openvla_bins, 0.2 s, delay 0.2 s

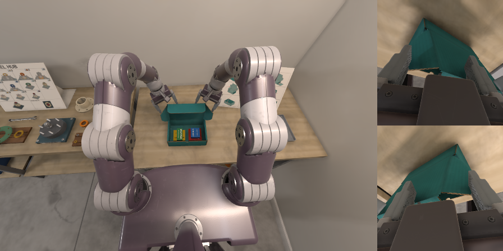R 93 -115 787, -24 48 84, 90 44 0, 93. L -118 -110 786, 23 49 84, 87 -49 4, 94. Base. Camera 1680, 0 -50 -87

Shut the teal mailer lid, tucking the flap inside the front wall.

119 140 126 128 127 129 252 138 140 126 128 129 127 255 128 128 128
